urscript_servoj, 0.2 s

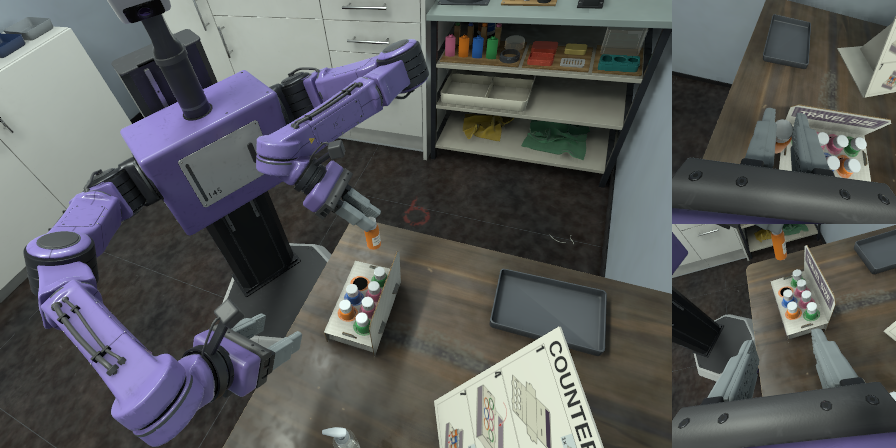R joints 114 24 60 46 30 -120 127, 589 -128 207, -31 70 -64, 91 41 0, 60. L joints 114 34 85 123 8 143 56, 482 136 179, 66 41 -63, 53 -85 0, 21. Torso joints 552. Base. Camera 943 -144 777, -61 28 -74, 57 81 -17
servoj([1.9906, 0.4230, 1.0414, 0.7995, 0.5254, -2.0977, 2.2161]) # right
rq_move(91) # right
servoj([1.9823, 0.5925, 1.4912, 2.1536, 0.1465, 2.5044, 0.9753]) # left
rq_move(198) # left
set_torso([0.552])
set_base([0.000, 0.000, 0.0000])

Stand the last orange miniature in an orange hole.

servoj([1.9911, 0.4219, 1.0413, 0.7997, 0.5246, -2.0962, 2.2162]) # right
servoj([1.9327, 0.4016, 1.4756, 1.9849, 0.1239, 2.5025, 1.0265]) # left
rq_move(255) # left
